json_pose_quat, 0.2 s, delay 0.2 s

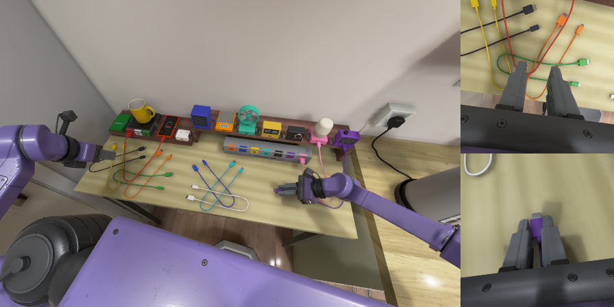R 414 -110 18, -3 77 -64, 100 4 0, 16. L 297 495 197, 44 5 -90, 12 -99 0, 28. Base. Head 16 57. Camera 117 19 679, 52 15 -84, 28 -96 0
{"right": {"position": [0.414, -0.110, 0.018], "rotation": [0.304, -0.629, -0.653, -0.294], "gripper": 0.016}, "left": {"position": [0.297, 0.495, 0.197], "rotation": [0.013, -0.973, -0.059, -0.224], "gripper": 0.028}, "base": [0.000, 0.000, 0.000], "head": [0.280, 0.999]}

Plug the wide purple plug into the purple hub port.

{"right": {"position": [0.414, -0.110, 0.040], "rotation": [0.287, -0.664, -0.617, -0.311], "gripper": 0.001}}
